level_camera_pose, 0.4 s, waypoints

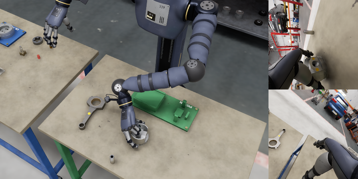R -313 800 937, 0 100 0, -54 0 -84, 96, tips 15 -12 123, 21 106 124, 4 106 125, -13 107 122, -28 104 102. L 23 1058 600, 63 74 -21, 32 0 95, 96, tips 15 12 123, 23 -106 124, 6 -106 125, -10 -40 66, -21 -39 60. Camera 1089, 0 78 63, 100 0 0
R422700484500600500446500416096t500500500i500500500m500500500r500500500l500500500 L506764400563574479532500595096t500500500i500500500m500500500r500500500l500500500

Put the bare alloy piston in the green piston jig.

L506764400563574479532500595086t500490502i501511501m500508500r500499500
